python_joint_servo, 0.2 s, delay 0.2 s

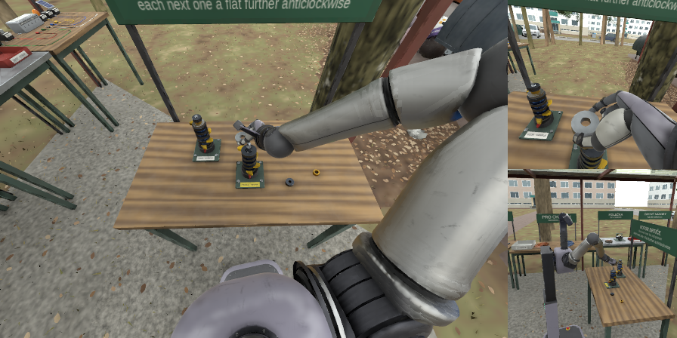R joints 151 28 24 131 34 34 -3, 506 -56 230, 34 59 -73, 86 -51 0, 27, tips 13 12 105, 13 66 106, 5 38 53, -8 36 46. Torso joints 817. Base. Head -11 57. Camera 119 -15 627, 54 -10 -83, -19 -98 0
arm.servo_j([2.637, 0.496, 0.411, 2.283, 0.596, 0.594, -0.050])
arm.gripper.move(0.027)
arm.move_thumb(0.013, 0.012, 0.105)
arm.move_index(0.013, 0.066, 0.106)
arm.move_middle(0.005, 0.038, 0.053)
arm.move_ring(-0.008, 0.036, 0.046)
torso.move(0.817)
base.move(0.000, 0.000, 0.000)
head.move(-0.192, 0.988)

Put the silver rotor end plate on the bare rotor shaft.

arm.servo_j([2.633, 0.553, 0.373, 2.308, 0.553, 0.626, -0.051])
arm.gripper.move(0.011)
arm.move_thumb(0.013, 0.022, 0.103)
arm.move_index(0.014, 0.056, 0.104)
arm.move_ring(-0.008, 0.035, 0.047)
head.move(-0.194, 0.986)
